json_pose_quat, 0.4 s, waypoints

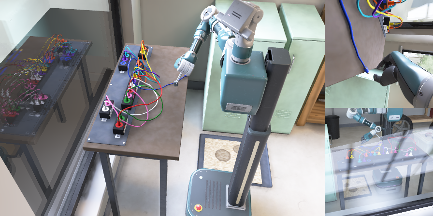R 295 -407 52, -42 -62 -66, 82 -58 3, 8, tips 15 30 124, 15 64 125, 6 43 74, -10 40 66, -21 39 59. Base. Camera 196 1061 1120, 12 -72 -69, -99 -16 0
{"arm": {"position": [0.295, -0.407, 0.052], "rotation": [0.200, 0.812, 0.414, -0.359], "gripper": 0.008, "thumb": [0.015, 0.030, 0.124], "index": [0.015, 0.064, 0.125], "middle": [0.006, 0.043, 0.074], "ring": [-0.010, 0.040, 0.066], "little": [-0.021, 0.039, 0.059]}, "base": [0.000, 0.000, 0.000]}

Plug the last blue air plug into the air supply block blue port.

{"arm": {"position": [0.300, -0.407, 0.010], "rotation": [0.185, 0.830, 0.376, -0.367], "index": [0.015, 0.063, 0.125]}}
